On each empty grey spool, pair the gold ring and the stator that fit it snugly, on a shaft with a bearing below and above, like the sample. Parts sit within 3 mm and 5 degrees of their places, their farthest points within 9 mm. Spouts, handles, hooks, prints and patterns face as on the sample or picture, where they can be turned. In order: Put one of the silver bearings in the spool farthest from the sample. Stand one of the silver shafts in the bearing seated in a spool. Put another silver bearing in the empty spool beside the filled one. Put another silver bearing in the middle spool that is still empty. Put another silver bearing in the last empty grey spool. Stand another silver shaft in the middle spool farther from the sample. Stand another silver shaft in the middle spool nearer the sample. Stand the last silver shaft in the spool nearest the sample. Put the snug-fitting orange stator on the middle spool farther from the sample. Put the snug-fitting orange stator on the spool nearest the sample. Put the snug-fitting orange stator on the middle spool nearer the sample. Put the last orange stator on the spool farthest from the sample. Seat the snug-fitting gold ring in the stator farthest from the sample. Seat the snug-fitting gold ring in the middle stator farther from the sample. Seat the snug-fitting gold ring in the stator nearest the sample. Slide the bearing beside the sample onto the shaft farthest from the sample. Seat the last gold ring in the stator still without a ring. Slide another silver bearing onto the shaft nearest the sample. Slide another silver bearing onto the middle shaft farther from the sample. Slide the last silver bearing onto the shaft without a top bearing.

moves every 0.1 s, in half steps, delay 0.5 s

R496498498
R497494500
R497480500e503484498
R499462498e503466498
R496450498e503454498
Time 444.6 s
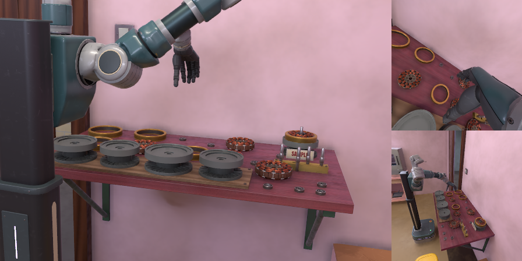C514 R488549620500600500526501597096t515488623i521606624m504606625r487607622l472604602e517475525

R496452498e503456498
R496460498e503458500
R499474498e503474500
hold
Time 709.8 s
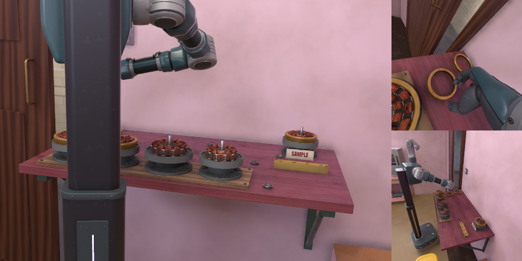C514 R413594646501600500468501595038t515518625i524572626m506572626r490540566l478539560e500523608

R487526522t501515496i499494498m500494498r500500498l500500498
R494516510t500501500i500499500m500500499r499500500l501500500
Ri500502501m500502501r500500501
R498500499
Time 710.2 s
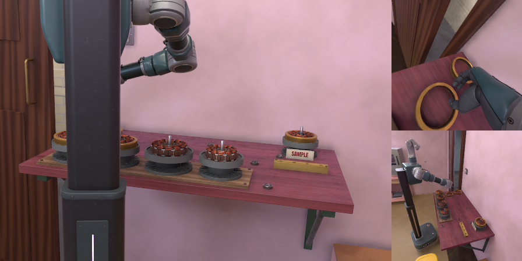C514 R405602662500600499475501597025t515526624i524566625m506566625r490540566l479539559e485526609

Rl500500501
hold
hold
R500520500
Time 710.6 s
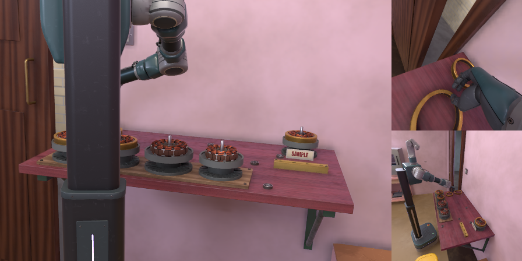C514 R403606665499600500477500597019t515530623i523564625m506565624r490540565l479539559e480528608

R500538502
R500544500
R500532498t500503500i500497500m500497500
R500520498t500505500i500495500m500495500
R500512498i500495500m500495500
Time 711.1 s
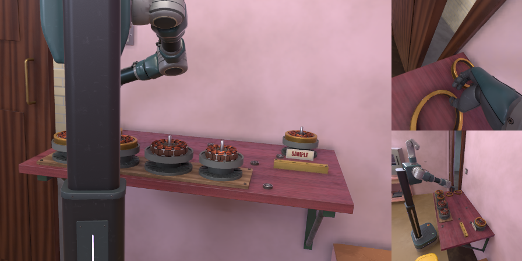C514 R403606666499600500477500597024t515527624i523566625m506566625r490540566l479539560e480529608

Rt500504500i500495500m500495500
Rt500504500i500495500m500495500
Ri500495500m500495500
Rt500504500i500494500m500495500
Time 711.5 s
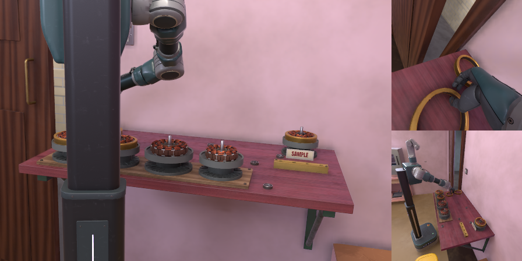C514 R403614666499600500477500597021t515528624i523565625m506565625r490540566l479539560e477532606

Rt500504500i500494500m500495500
Rt500504499i500497499m500498499
R499500496t501512496i499495497m500495497r500500498l500501498
Rt502519492i498492495m499492494r500500497l501500497
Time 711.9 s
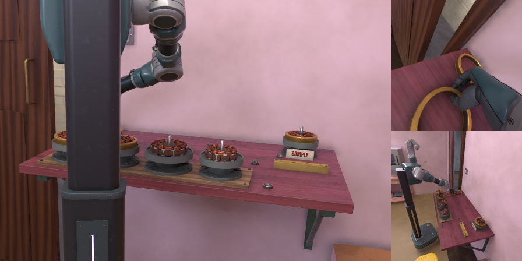C514 R403615666499600500476500597010t515534624i523558626m506558625r490540566l479539560e477533606

Rt502520492i498490496m499491495l501500497
Rt502520492i497489496m499490495r500500497l501501497
Rt502519493r500500497l501500497
R500496498l500500498
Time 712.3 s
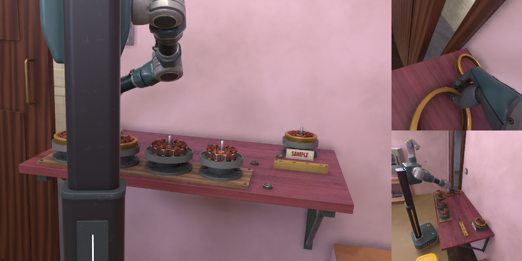C514 R403615666499600500477500597006t515535625i524556626m506556626r490540566l479539560e477533606

Rr500500497l500500498
hold
R497496497r500501497l500501498
hold
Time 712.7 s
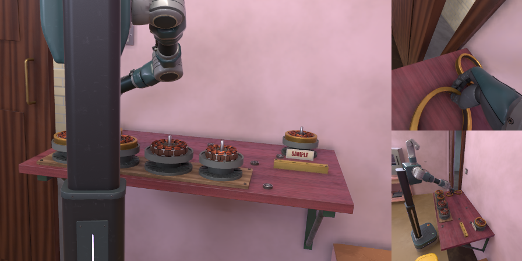C514 R403615666499600500477500597004t515537624i524556625m506556625r490540562l479540556e477533606

R498492499496500499500
R498482500489500497500r500501498l500501499
R499468502480500495500e486470516
R500458500471500493500e480462520
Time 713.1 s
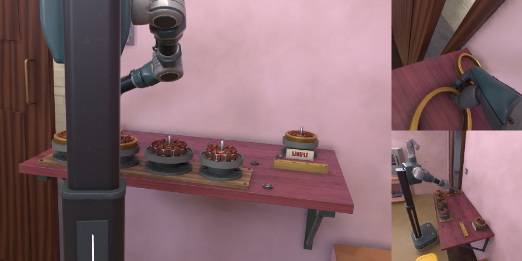C514 R403615666499600500477500597004t515536624i523556625m506556625r490540559l479540553e477533606

R504448499465500492500t503521492i499490496m499491496r499501499l500501499e478460518
R511444495463500493500e482464517
R529438482470504495500t502523491i499492497m500493497r499501499
R555436465484508496500
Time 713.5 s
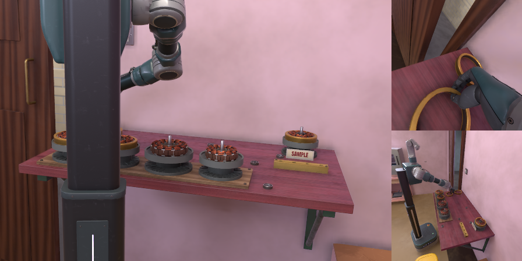C514 R403613666501600493477508597005t515535624i523555625m506555625r490542557l478541552e476530607

R579434455495510497500
R588438450498512500500
R588442450498512500500
R588446450498514499500e601470484
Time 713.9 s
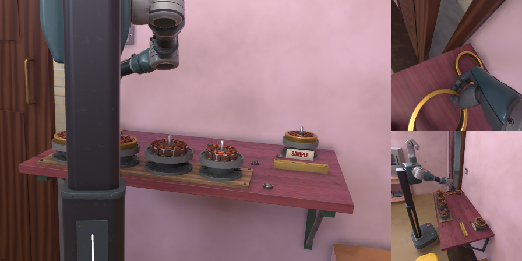C514 R406602665506595470478530593006t515534625i524554625m506555625r490542556l478542551e475523611

R590454448498514499500e597470477
R593466445498514499500e599476466
R597476444498514499500e595480459
R599482444498514499500e593482451
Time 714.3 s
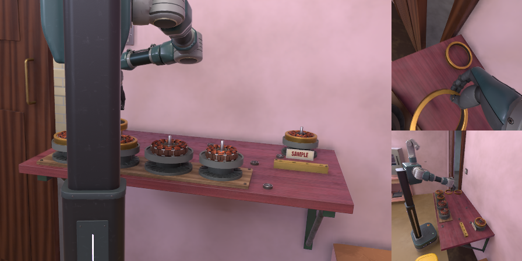C514 R423590655503595469486532594006t515534625i524554625m507556625r490543555l478542551e499518610

R599484444498514499500e591482444
R599486442498514499500e587478438
R597486442498514499500e584474433
R597486442498514500500e580470426
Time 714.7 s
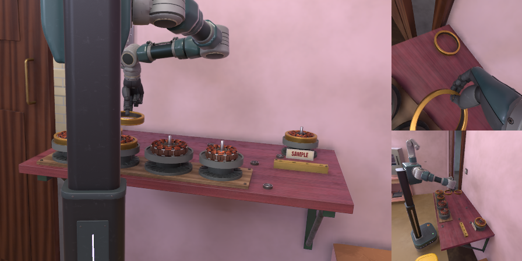C514 R442583644500595468495532595006t515534625i524554625m507556625r490543555l478542551e519512604

R597486444498514500500
R599490444498514499500
R599492444498512499500
R599496442498512499500
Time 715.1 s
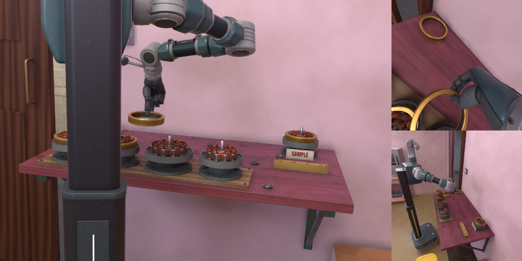C514 R463580633497595469505532595006t515534625i524554625m507556625r490543555l478542551e538508591

R597496442498514500500
R597498442496514501500
R599498444496514499500
R599500442496514499500
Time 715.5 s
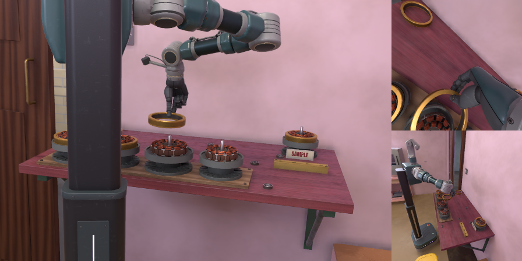C514 R483579622494595469514532594006t515534625i524554625m507556625r490543555l478542551e552502573

R597500442498514499500t503523491i498493498
R591504446498514499500
R581508452498512500500
R564516461498508500500e501478446
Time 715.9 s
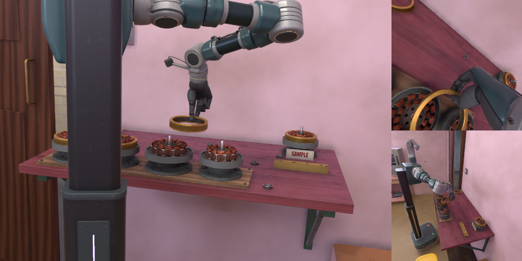C514 R504579610491595469523532592006t515534625i524554625m507556625r490543555l478542551e561493553

R544518472498506500500e500488467
R527516485
R512510491498502499500
hold
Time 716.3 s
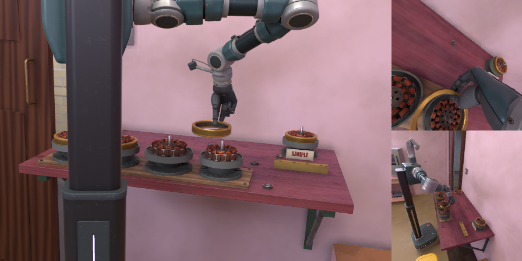C514 R523580600488594469532533589006t515534625i523554625m507556625r490543555l478542551e563483535

hold
hold
hold
R498498499
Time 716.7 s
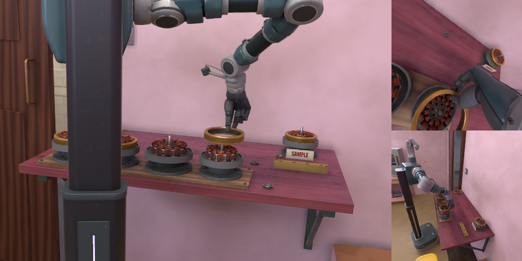C514 R530584596487594470535533588006t515534625i523555626m507556625r490543555l478542551e563482531

hold
hold
hold
hold
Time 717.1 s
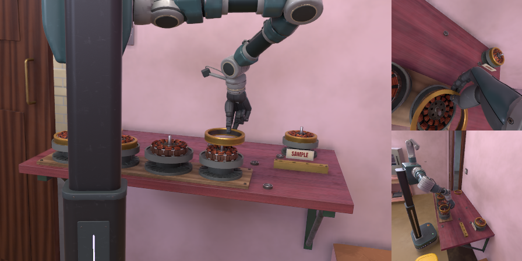C514 R530584596487594470535533588006t515534625i523555626m507556625r490543555l478542551e563482531

hold
R496498499
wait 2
Rt503524491i499492497
hold
R496500499499500502500
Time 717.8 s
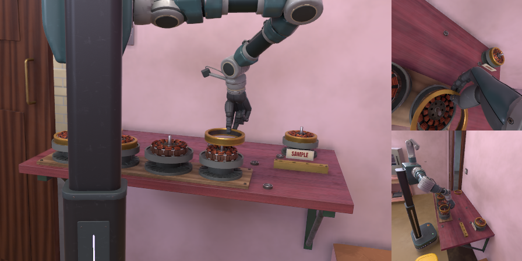C514 R530584596487594470535533588006t515534625i523555626m507556625r490543555l478542551e563482531

R492512502499500504500
R488524503497500505500
R488532503
R494532500
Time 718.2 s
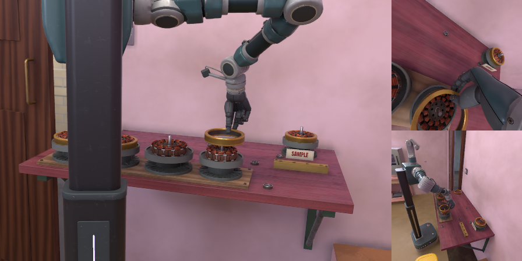C514 R530585596487594470535533588006t515534625i524555626m507556625r490543555l478542551e563482532

R497524497
R497514497502500500500t503518494i498494498m499493498
R497506497t501506498i499498499m500498499
Rt500499500i500501500m500501500
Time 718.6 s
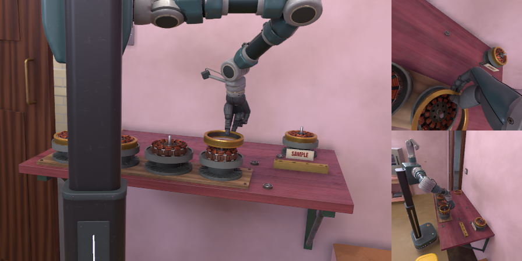C514 R528588597485594469534534588006t515535625i524554626m507556625r490543555l478542551e564484535

R498498499498500500500t500499500i500501500
Rt500499500i500502500m500502500
Rt500498500i500504500m500503500r500500501l500500501
Rt500497500i500507500m500505500r500499504l500498503
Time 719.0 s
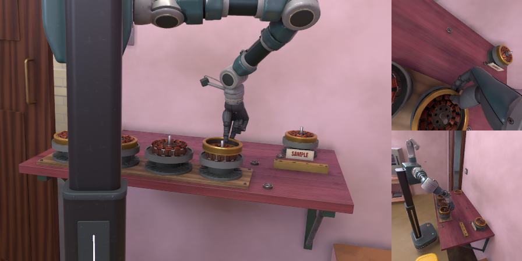C514 R528593597485594470534533588006t515534625i524555626m507556625r490543555l478542551e564485538

Rr501497505l501498505
Rm499503500r500498506l501499503
Rl501498503
Rt500500499l501498503
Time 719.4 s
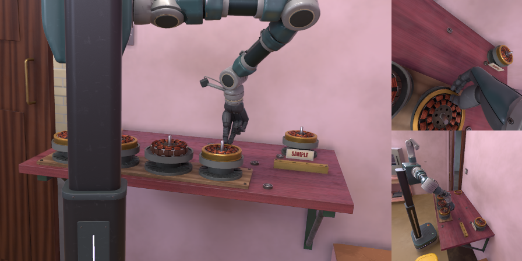C514 R528593597485594470534534588010t515533625i524557626m507558625r490543555l478542551e564485538

Rr500500502
Rr500500502
Rr500500502l500500501
Rr500500502l500500501
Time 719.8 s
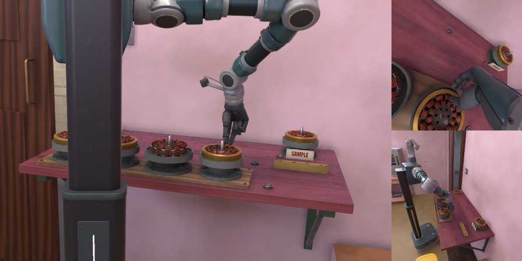C514 R528593597485594469534534588017t515530625i524563626m507563625r490540561l478540555e564485538

R500496498
R505478503502502500500l500501501
R515464511504504499500t500497501i500503500m500503500
R539474531507508496500t500491501i500509500m500509500
R563496554511514493500t500489500i500511500m500511500
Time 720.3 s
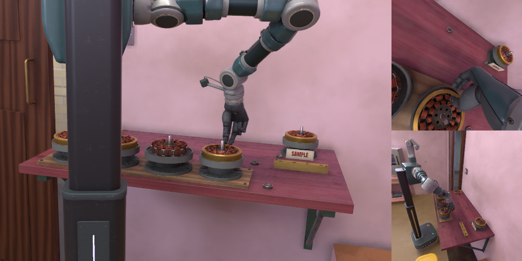C514 R528593597485594469534534588018t515530624i524563626m506563625r490540565l479538558e563485538

R577516567512516491500
R582526570514516490500
R580532568516516490500
R579532566515518488500
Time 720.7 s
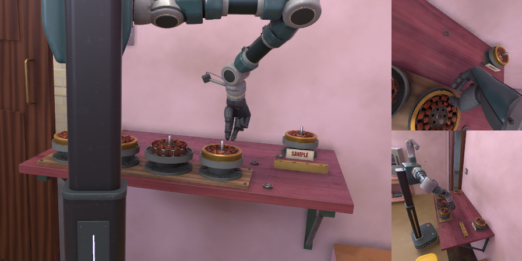C514 R532589600485595472537531587024t515527625i524566626m506566625r490540566l478539559e564483535

R579530566514518488500
R581530566514518490500
R578530563514516490500
R571530558514516490500
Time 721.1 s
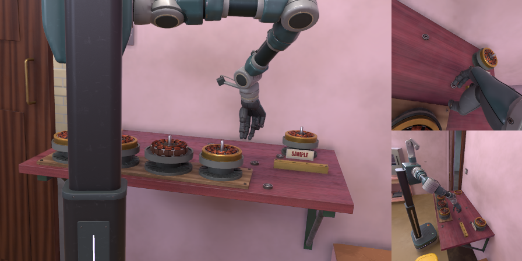C514 R549594615488598483548521585040t515519624i524574626m506574625r490540566l478539559e563487541

R558528549512514491500
R544528536511510493500
R527524524507506494500
R513518511
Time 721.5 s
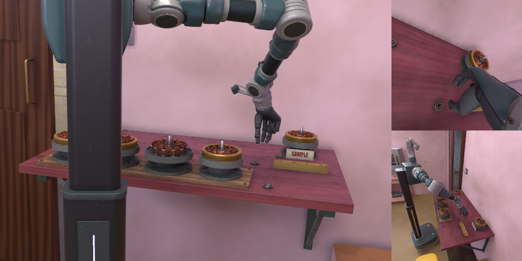C514 R566600629493600493560510580040t515519624i524575626m506574625r490540566l478539559e562494551

R505508503501502498500
hold
R498498499
hold
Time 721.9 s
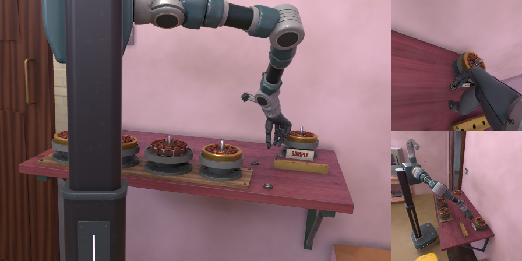C514 R576607638498600500566502575040t515519624i524575626m506574625r490540566l478539559e559500559

hold
hold
R500516498
R500534498e488520524
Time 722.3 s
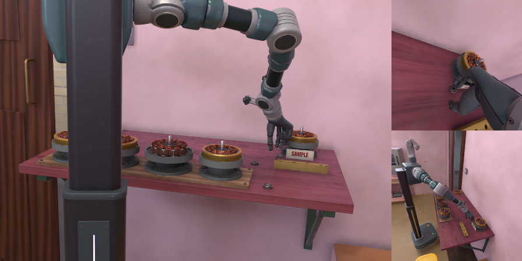C514 R577608639499600500566501575040t515519624i524575626m506574625r490540566l478539559e558501560

R500538498e486522526
R498526500
R499516496
R497508497
R497504497
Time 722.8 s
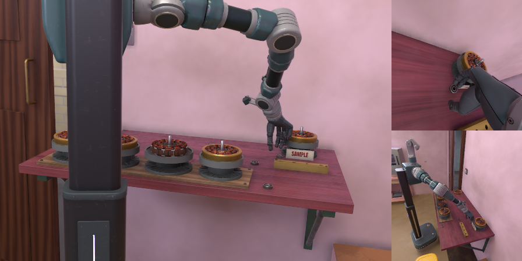C514 R577610639499600500566501575040t515519624i524575626m506574625r490540566l478539559e557503562

Rm500502501
R497504497500500500500
Rm501503501
hold
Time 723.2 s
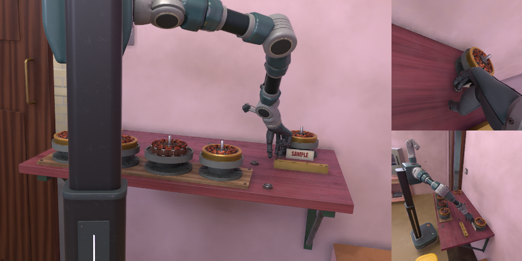C514 R577615639499600500566501575040t515519624i524575626m506573625r490540566l478539559e556505564

Ri499501499m501504501
hold
R495502497m501505502
R486502495
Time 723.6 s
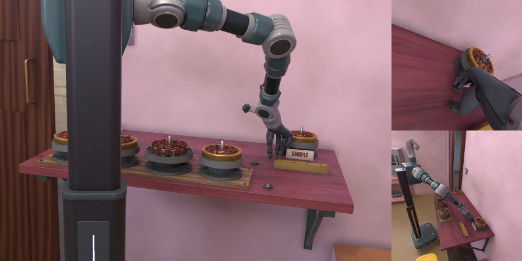C514 R577615639499600501567500575040t515519624i524574626m506573625r490540566l478539559e556506564

R478502493
R471502493i499498500
R467502494
R467504492
R467504492i499496500
R469504491m500501501
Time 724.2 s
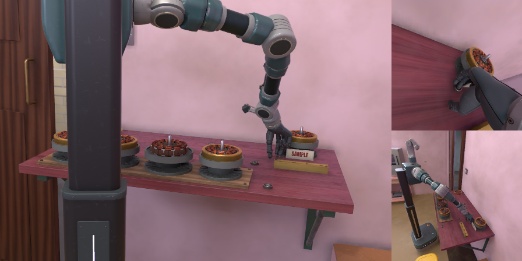C514 R576615639499600501567500575042t515519624i524577625m506575625r490540566l478539559e556505564

R471500493i499495501m500500501
R480488493
R493474498m501499500
R523464511
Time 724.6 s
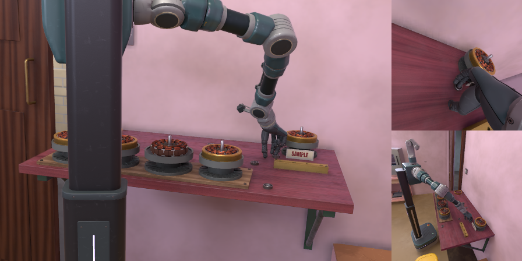C514 R571615638500600501567500574043t515519624i524577625m506577626r490540566l478539559e556505563

R545466522i500500499m501498499
R538480519
Ri500501499m501498499
Ri500502500
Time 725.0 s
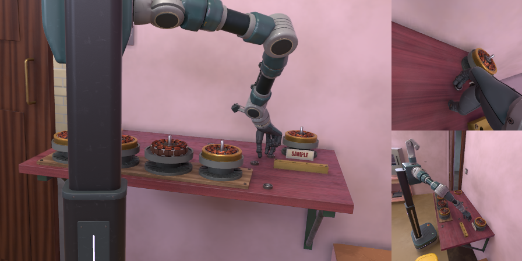C514 R567614638499600501566500575041t515519624i523573626m506577627r490540566l478539559e557504562

hold
Ri499502500
Ri500501500m499500500
hold
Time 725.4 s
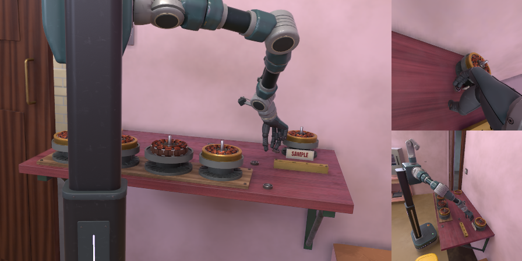C514 R574609641499600500566501575040t515519624i524572625m507576626r490540566l478539559e557503562

hold
R497492497
R497486495
R499494496
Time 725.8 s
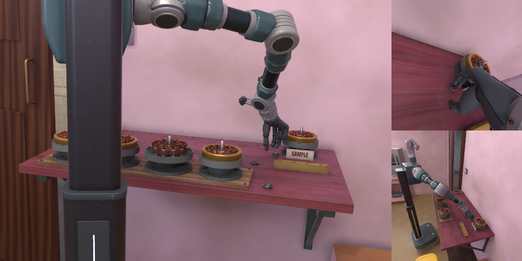C514 R574609641499600500566500575041t515519624i523574625m507575625r490540566l478539559e557503562

R499504496
R497508497
hold
hold
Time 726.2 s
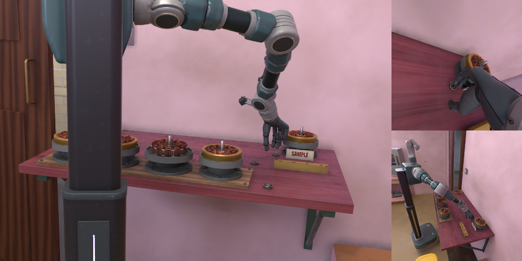C514 R573608641499600500566501575041t515519624i524574625m506575625r490540566l478539559e558502561

hold
hold
hold
R500498498
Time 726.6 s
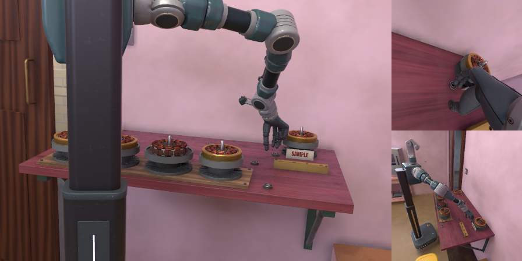C514 R574609641499600500566501575041t515519624i524574625m506575625r490540566l478539559e557503562

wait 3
R499486502500504500500
R498476507500508500500
R499482511500512498500
R498496509500512498500
